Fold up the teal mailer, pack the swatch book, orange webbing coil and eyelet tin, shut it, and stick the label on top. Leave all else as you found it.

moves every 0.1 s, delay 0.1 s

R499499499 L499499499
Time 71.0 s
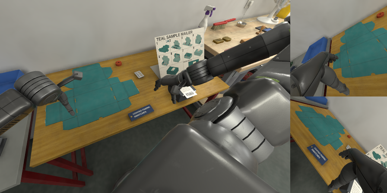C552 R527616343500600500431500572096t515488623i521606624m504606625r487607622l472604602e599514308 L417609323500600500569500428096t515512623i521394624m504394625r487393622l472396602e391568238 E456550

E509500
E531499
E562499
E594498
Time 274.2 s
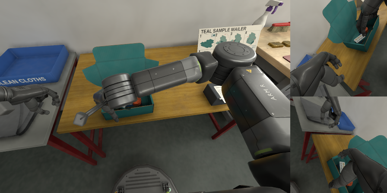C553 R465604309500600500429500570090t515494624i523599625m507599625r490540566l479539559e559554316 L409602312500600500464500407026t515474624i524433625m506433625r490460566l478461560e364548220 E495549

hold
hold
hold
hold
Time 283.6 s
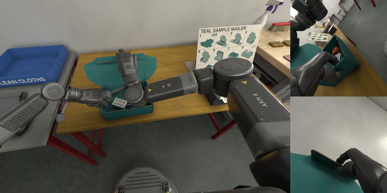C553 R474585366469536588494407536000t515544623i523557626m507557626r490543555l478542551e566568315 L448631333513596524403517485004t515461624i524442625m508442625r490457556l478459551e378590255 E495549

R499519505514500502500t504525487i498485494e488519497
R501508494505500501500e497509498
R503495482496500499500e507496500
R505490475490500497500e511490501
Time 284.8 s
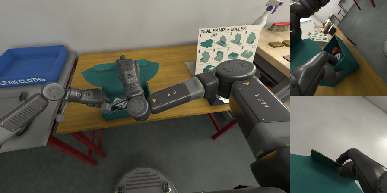C553 R477582350470543585492410542000t515544623i523556626m507556625r490543555l478542551e569566315 L448631333513596524403517486004t515461624i524442625m507442625r490457556l478459551e378590255 E495549

Rt501507498i500497499m500497499
R500501500t500499500i500501500m500501500
Rt500499500
Rt500499500i499502500m500502500
Rt500498500i499502500m500502500
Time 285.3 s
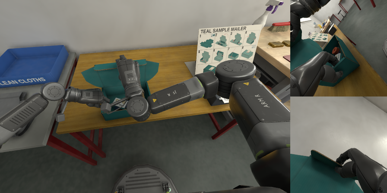C553 R476582350469543585492410543002t515542624i523558626m507558626r490543555l478542551e569566315 L448631333513596524403517485004t515461624i524442625m507442625r490457556l478459551e378590255 E495549

Rt500493500i500505500m500505500r500499502l500499501
Rt500486500i500511499m500511499l500500503
Rt500482500i501518498m499517498r500500505l500499503
Rt500480500i501519499m500517499r500499504l501498505
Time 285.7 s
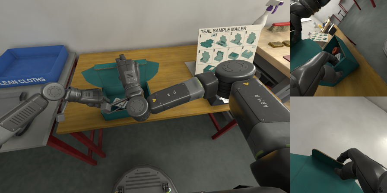C553 R476582351470543585492410543027t515529624i523570625m506571625r490542558l478541553e569566315 L448631333513596524403517485004t516461624i524442625m507442625r490457556l478459551e378590255 E495549

Rt500481500i501516500m500516500r500498507l501498504
Rt500481501i500514501m500515501r500499505l500500503
Rt500482501i500514501m500515501r500499503l500500502
Rt500482500i500513501m500516500r500500502
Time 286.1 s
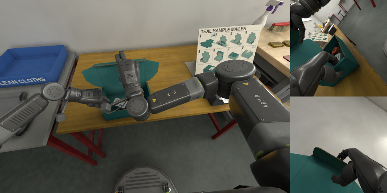C553 R476582351470543585492410543067t515507625i524589625m506589625r490540565l478540558e569566315 L448631333513596524403517485004t516461624i524442625m507442625r490457556l478459551e378590255 E495549

Rt500485499i500511500m500513500l501500501
Rl501500501 Lm498515492
Ri500503499
hold
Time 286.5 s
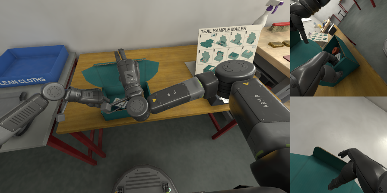C553 R476582351470543585492410543096t515490624i524602626m506604625r490540566l479539559e569566315 L448631333513596524403517486004t515461624i524442625m504442625r490457556l478459551e378590255 E495549

hold
Ri500503499
R502498498
R505492488498500500500
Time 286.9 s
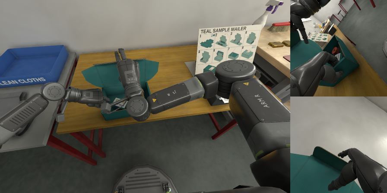C553 R477582350470543585492410543096t515489623i523602626m506604625r490540566l479539559e569566315 L448631333513596524402517486004t515461624i524442625m504442625r490457556l478459551e378590255 E495549

R511485478496500499500
R519485476493499497500e517488499
R527491480490497496500e528484496
R535502494488495494500e546483490
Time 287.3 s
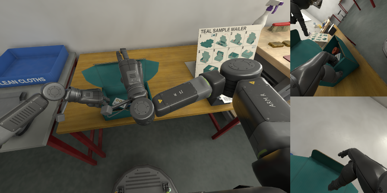C553 R484577341470553579488415552096t515489623i523602625m506604625r490540566l479539559e577562314 L448631333513596524403517486004t515461624i524442625m504442625r490457556l478459551e379590255 E495549

R542513506486494492500e558485481
R545518511485493491500e561483474
R545518512484492491500e559482468
R544519512484492490500e552481466
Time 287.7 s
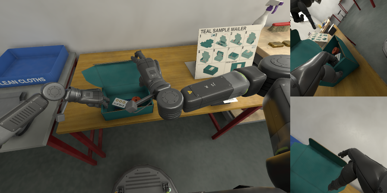C553 R499584344470570565474428565096t515489623i524603625m506604625r490540566l479539559e601555303 L448631333513596524402517486004t515461624i524442625m504443625r490457556l478459551e378590255 E495549

R544519512485493491500e545482465
R543519512485493491500e536481467
R544520513485493491500
R537521512491496495500 Lt503475489
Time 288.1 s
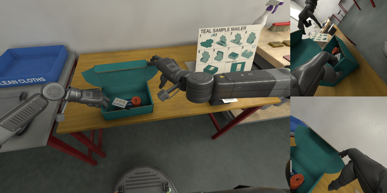C553 R518593348475586544457449575096t515489623i524603625m506604625r490540566l479539559e618547289 L448631333513596524402517486004t515461624i524442625m504443625r490457556l478459551e378590255 E495549

R531524512497499499500
R526526516
R521522521
R510513528
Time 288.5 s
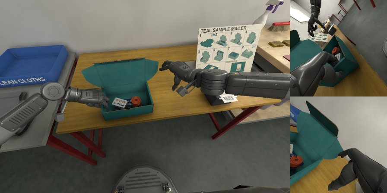C553 R531603354476589539455454576096t515489623i523603625m506604625r490540566l479539559e622551283 L448631333513596524402517486004t514461624i524442625m504443625r490457556l478459551e378590255 E495549

R499505531e486496517
R488500524e483494520
R483499514e485499517
R486499499500499500500
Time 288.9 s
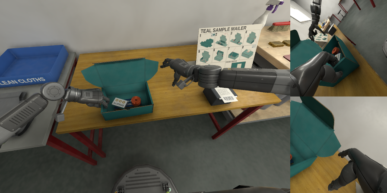C553 R529606366477589539454455577096t515489623i523603625m506604625r490540566l479539559e616550290 L448631332513596523402517486004t514461624i524442625m504443625r490457556l478459551e378590255 E495549

R491498488500498500500 Li497512495
R496498480500497500500
R495499475500495500500
R492499474499494499500i503502499
